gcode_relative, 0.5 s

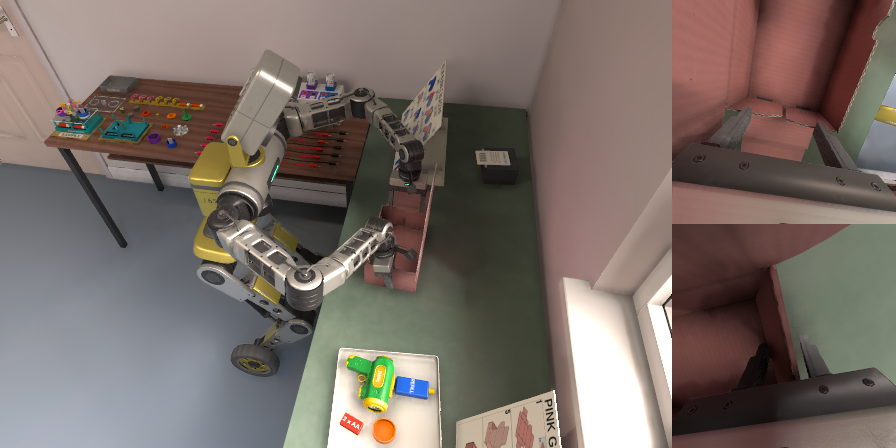R 480 -145 796, 20 -5 -98, -6 -100 4, 43. L 497 100 856, 0 -12 -99, -100 6 0, 86. Base. Camera 529 -945 1942, -17 64 -75, 98 20 -5

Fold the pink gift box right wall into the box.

T1 G91 G1 X-1.4 Y-16.8 Z-2.0 A-1.7 B-0.1 C-0.3 S20.0
T2 G91 G1 X0.0 Y0.0 Z0.0 A0.0 B0.0 C0.0 S86.5
M100 (base) 0.1 0.2 0.0
